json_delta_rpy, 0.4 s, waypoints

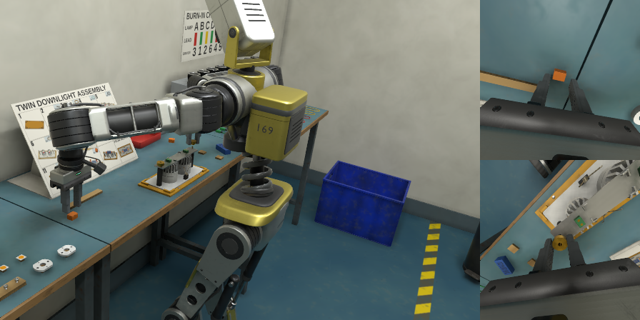R 308 -233 116, 0 0 -100, 48 88 0, 25. L 402 278 43, 0 0 -100, -3 100 0, 34. Base. Camera -421 1150 713, 33 -86 -38, -90 -41 13

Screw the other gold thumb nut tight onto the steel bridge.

{"right": {"position": {"x": -0.3, "y": -0.1, "z": -10.7}, "rotation": {"roll": -0.1, "pitch": 0.0, "yaw": 0.0}, "grip": 0.00}, "left": {"position": {"x": -0.1, "y": 0.2, "z": -0.3}}, "base": {"forward": 0.0, "left": 0.1, "turn_left": 0.0}}
